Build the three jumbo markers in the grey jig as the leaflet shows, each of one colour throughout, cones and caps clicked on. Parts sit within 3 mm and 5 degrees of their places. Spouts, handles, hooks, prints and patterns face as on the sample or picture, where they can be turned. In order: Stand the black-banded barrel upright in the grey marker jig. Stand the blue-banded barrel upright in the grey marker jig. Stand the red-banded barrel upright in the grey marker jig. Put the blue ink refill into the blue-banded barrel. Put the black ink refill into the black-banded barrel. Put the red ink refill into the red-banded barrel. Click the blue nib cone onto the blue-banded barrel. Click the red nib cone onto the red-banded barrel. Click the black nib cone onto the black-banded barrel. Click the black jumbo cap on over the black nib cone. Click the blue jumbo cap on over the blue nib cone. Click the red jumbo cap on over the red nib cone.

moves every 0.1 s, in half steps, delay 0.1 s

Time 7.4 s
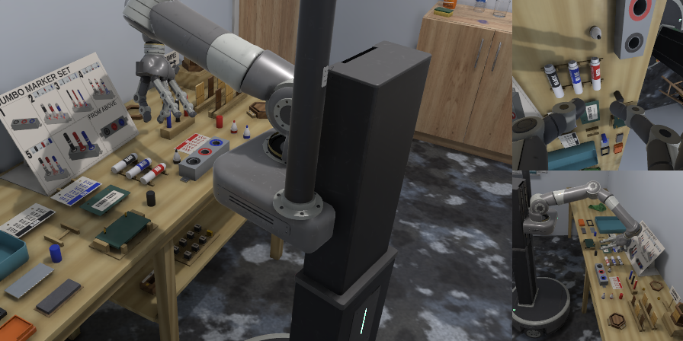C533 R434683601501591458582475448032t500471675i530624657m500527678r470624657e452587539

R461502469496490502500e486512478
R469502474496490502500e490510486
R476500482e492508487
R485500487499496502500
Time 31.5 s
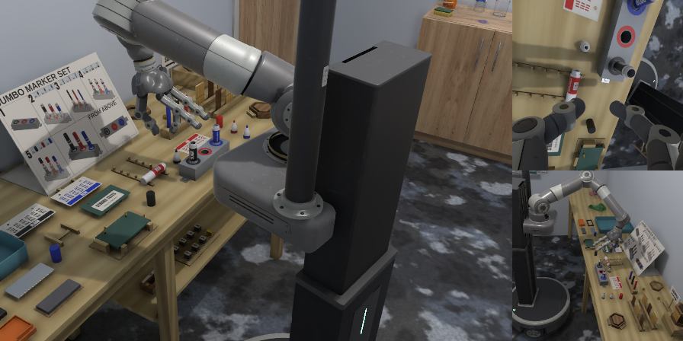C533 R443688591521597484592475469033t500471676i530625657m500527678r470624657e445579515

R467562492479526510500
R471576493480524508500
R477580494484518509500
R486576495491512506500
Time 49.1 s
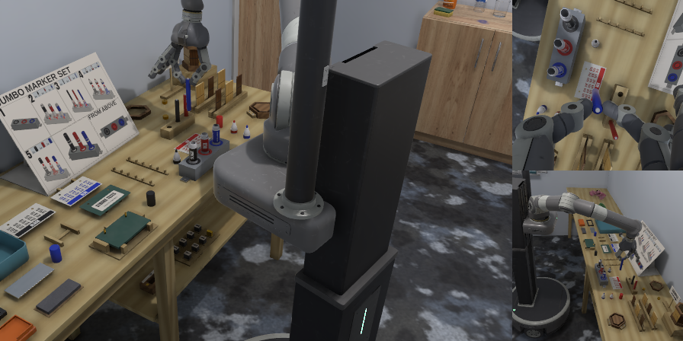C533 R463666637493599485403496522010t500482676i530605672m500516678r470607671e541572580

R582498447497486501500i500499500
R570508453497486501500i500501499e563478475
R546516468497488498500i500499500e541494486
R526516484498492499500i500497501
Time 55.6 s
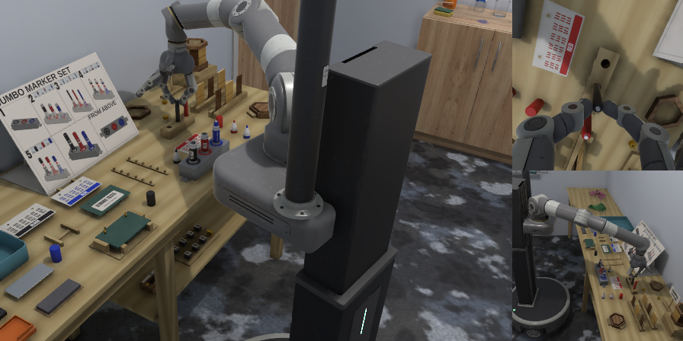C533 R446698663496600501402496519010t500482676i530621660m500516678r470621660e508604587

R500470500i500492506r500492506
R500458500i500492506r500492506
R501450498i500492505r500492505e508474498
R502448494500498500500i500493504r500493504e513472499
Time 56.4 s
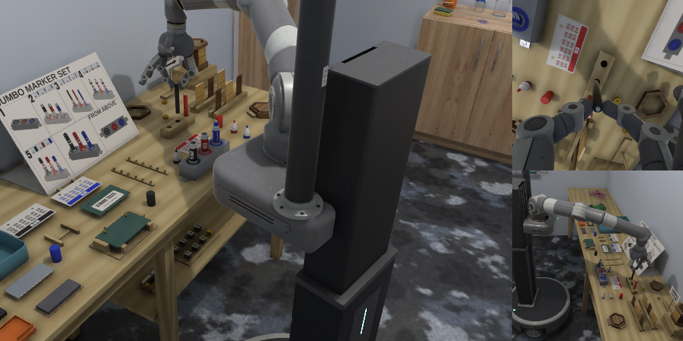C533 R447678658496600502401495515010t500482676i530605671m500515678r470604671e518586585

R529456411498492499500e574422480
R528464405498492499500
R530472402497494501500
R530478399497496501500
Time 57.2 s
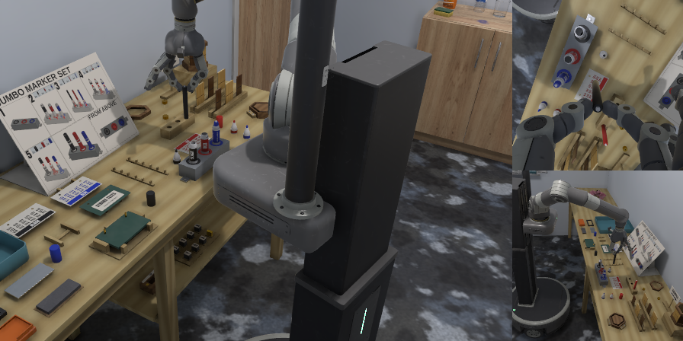C533 R460665617496600502400496506010t500482676i530603672m500515678r470602673e544557571

R527504410496492499500
R522512421497492501500e527480477
R515516445498494499500e519492489
R507514471498494499500e508500498
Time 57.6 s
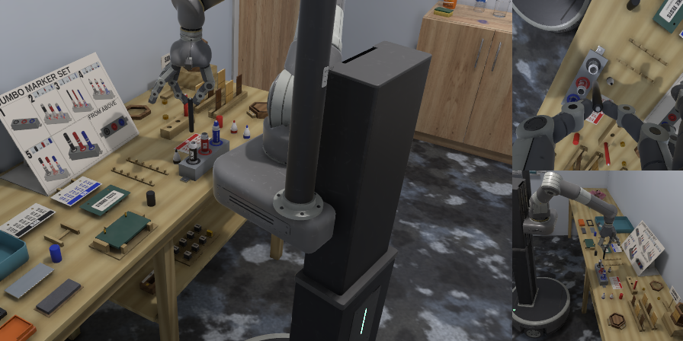C533 R465667598496600501400496500010t500482676i530603672m500515678r470602673e550552565

R502510489e503502502
hold
hold
hold
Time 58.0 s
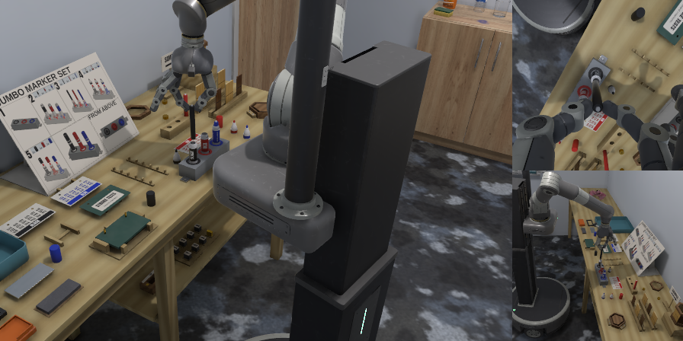C533 R466669595496600500400496498010t500482676i530603672m500515678r470602673e550552566

R497508501499500502500
R497516501
R499522502
R500528500
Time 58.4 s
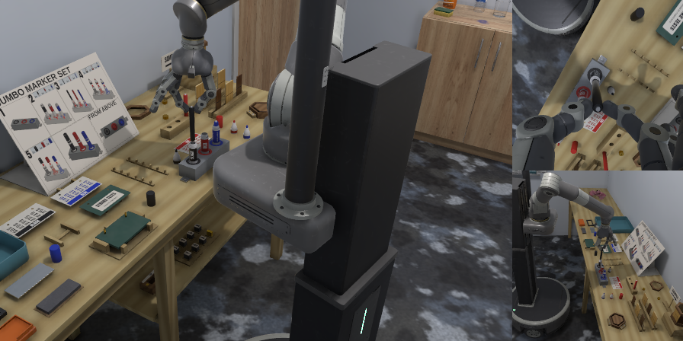C533 R466671596495600500400495498010t500482676i530603672m500515678r470602673e550554567

R500542500
R500554500
R500560500
R500562500502500501500e492534526
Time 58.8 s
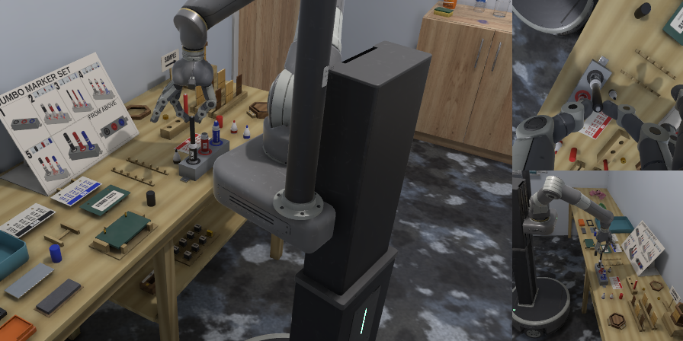C533 R466681596496600499400496498010t500482676i530603672m500515678r470602673e547559572

R501562498e494536527
R501558498
R500542500
R500524500
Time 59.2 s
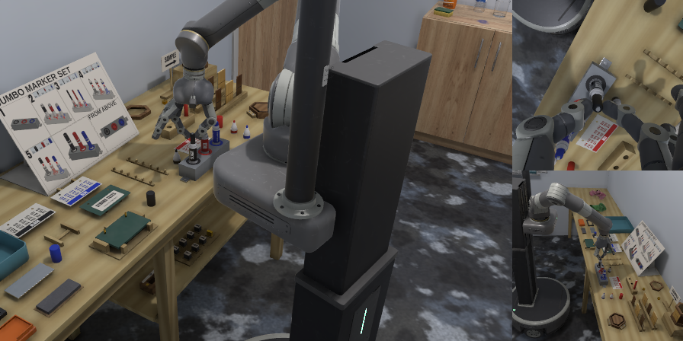C533 R466693596495600500400495498010t500482676i530603672m500515678r470602673e546564576

R500508500
R500502500
hold
hold
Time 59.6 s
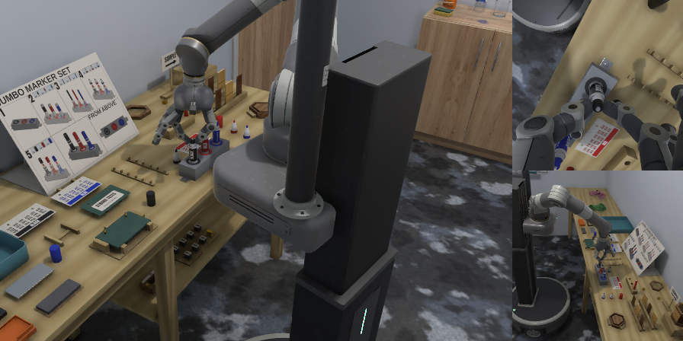C533 R466696596495600500400495498010t500482676i530603672m500515678r470602673e545566577

R500502500t500503499m500496499
R500504500t500499500m500499500
Rt500498500m500501500
Rt500497500m500503500
Rt500496500m500504500
Rt500494500i500506497m500507500r500506496
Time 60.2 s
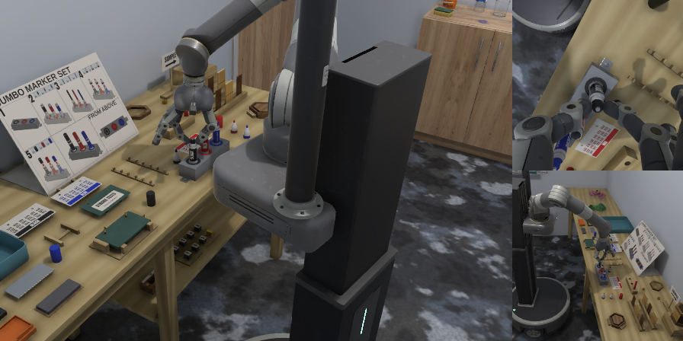C533 R466697596495600500400495498016t500479676i530603672m500518679r470602673e545566577

Ri500512492r500514491
Rt500497500i500516489m500503500r500515490
R500498500t500499500i500513491r500514490
R500488500i500509493r500509493
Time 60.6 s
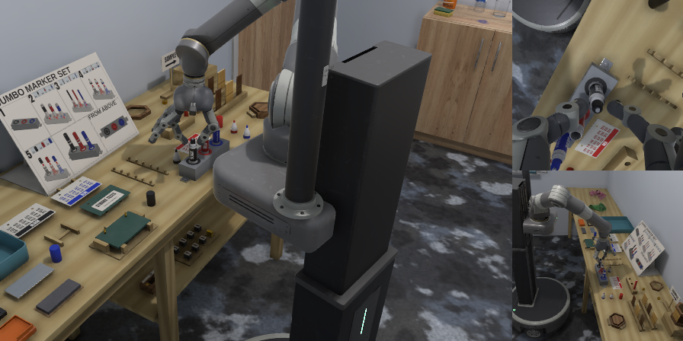C533 R466697596495600500400495498025t500475676i530617663m500523679r470616664e545566577

R501478503i500505496m500499499r500506495
R498466513503496499500r500504497
R494460530504492501500i500502498
R488464557504490501500e503500499
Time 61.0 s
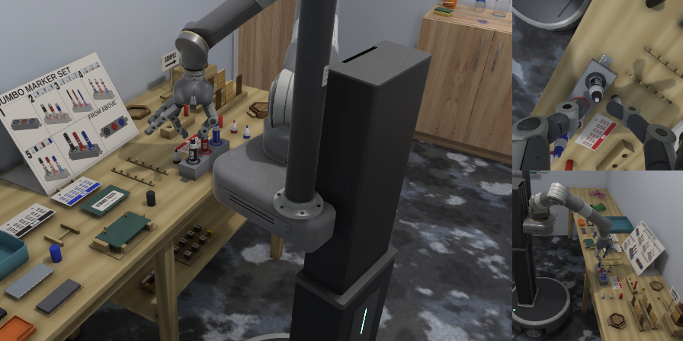C533 R465690599495600502400495495024t500475676i530624658m500522678r470625657e546563575

R486474582506490499500e493516510
R484484595506490499500e486524517
R482490599506490502500e480528518
R482494599506492502500e477532520
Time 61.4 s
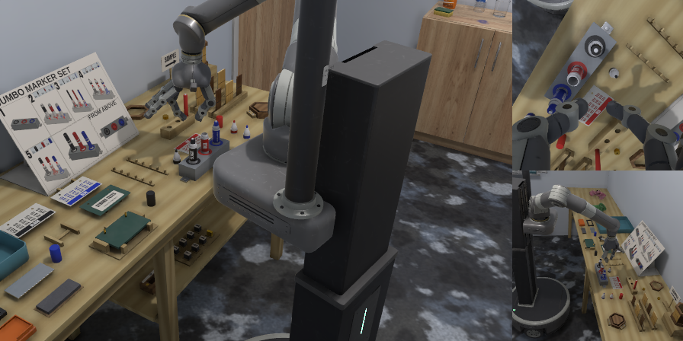C533 R462685619494600505401495487024t500475676i530624657m500522678r470625657e543568578

R482496599506492499500e473538523
R479498602507492500500
R479502602506492502500
R482502601506492502500
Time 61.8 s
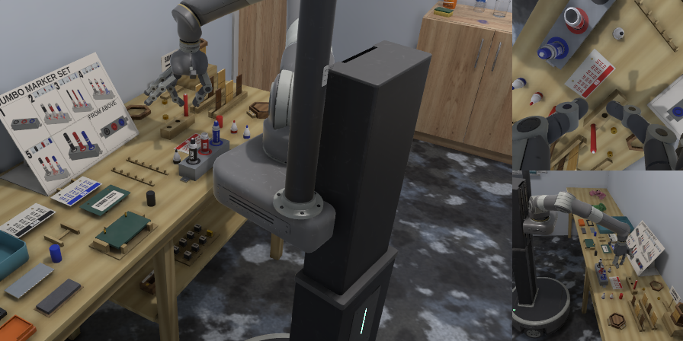C533 R457685641494600508402495480024t500475676i530624657m500522678r470625657e536577583

R483504600507492500500
R483508600507492500500
R481512596508490503500
R483520585509490501500e455566513
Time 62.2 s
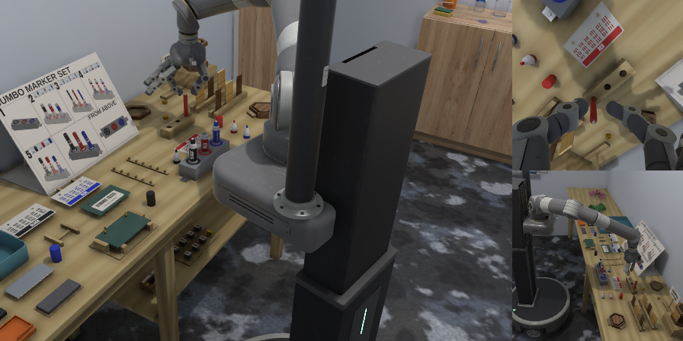C533 R454686660493599510403496475024t500475676i530624657m500522678r470625657e528586586

R486522570509490501500
R490520547508492503500
R496516524506494502500
hold
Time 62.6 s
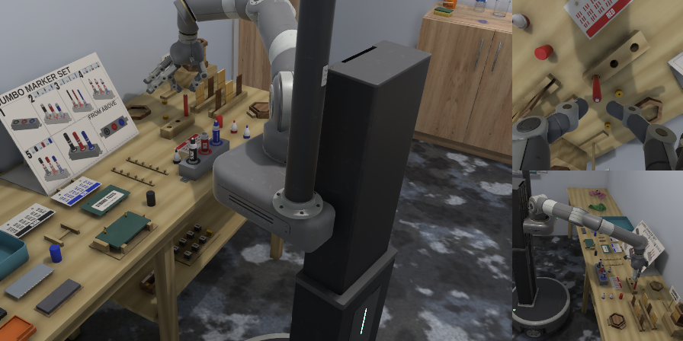C533 R452691673491599514405495468024t500475676i530624657m500522678r470625657e519599589

R499502502
hold
hold
R500514500
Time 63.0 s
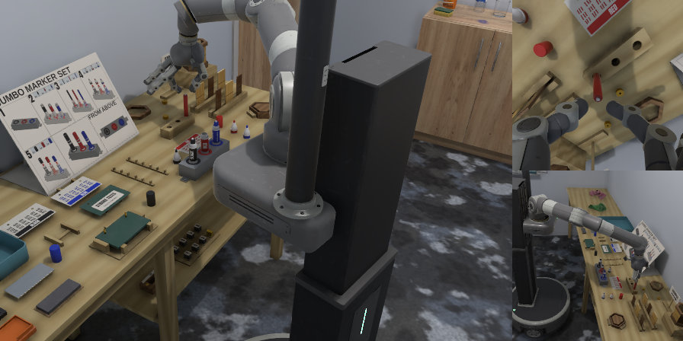C533 R452691674491598515406496467024t500475676i530624657m500522678r470625657e518600589

R498528499503498499500t500505499m500496500
R498532499t500506499
R500524500t500506500m500496500
R500512500t500505500m500496500
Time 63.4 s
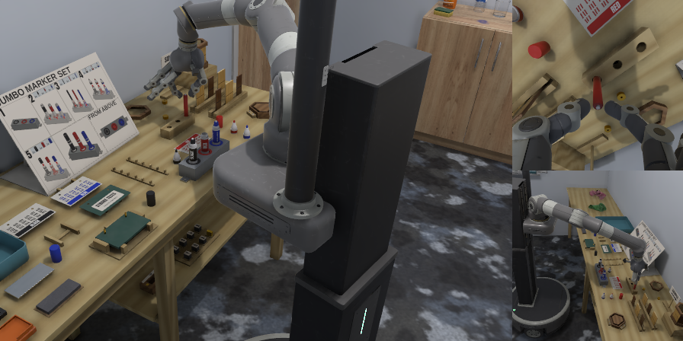C533 R452697674491598516406497466016t500480676i530624657m500519678r470625657e518602589

Rt500504500m500496500
Rt500505500m500496500
Rt500502499i500499501m500497499
Rt500503498i500494505m500494497r500496503
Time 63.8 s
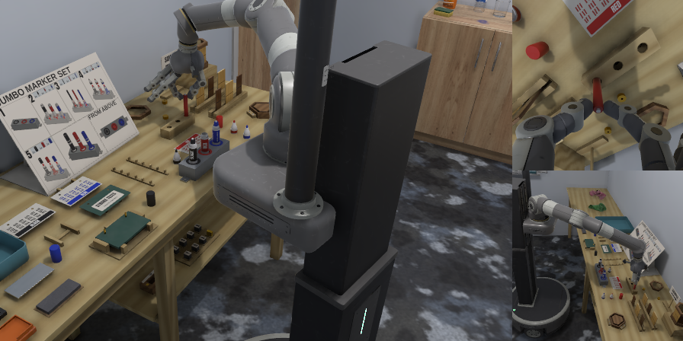C533 R451698674491598516406497466011t500482676i530624657m500517679r470625657e518602589

R501492498i500493506m500493497r500493506
R501482498t500505498i500492506m500492497r500493506
R500468500i500492506m500493498r500492506
R500458500i500492506r500492506
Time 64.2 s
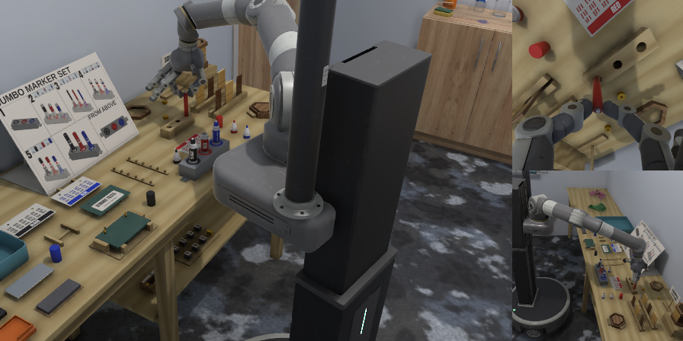C533 R452694674491598516406497466010t500482675i530615664m500516678r470617664e518600589

R499452497t500505499i500492505
R502448494i500492505r500494504
R507444483499496502500i500493504e524462497
R512442467499494502500e543450493
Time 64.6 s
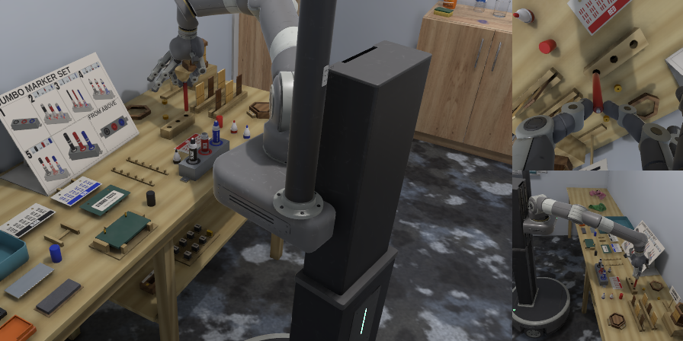C533 R452684673490598516406496466010t500483676i530607670m500516678r470610669e519595588

R521442447500494500500i500497502r500497502e555432486
R525446427498492499500e563424478
R529456414498492499500e568428474
R532466410498494499500
